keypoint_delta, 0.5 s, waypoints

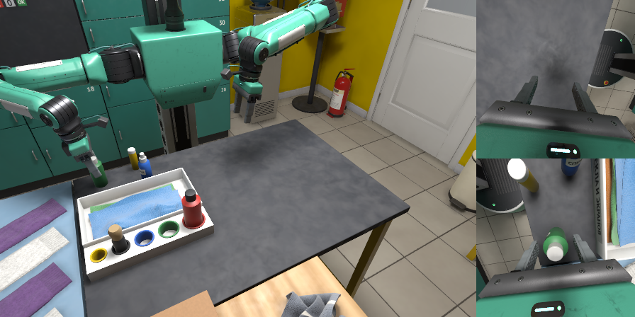R -448 593 718, 16 98 8, 45 0 -89, 66. L 18 484 866, -15 98 -9, -45 1 89, 66. Base. Camera 667, 1 61 79, 100 -1 0

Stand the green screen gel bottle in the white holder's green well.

R499512500 L500500500 B500500500
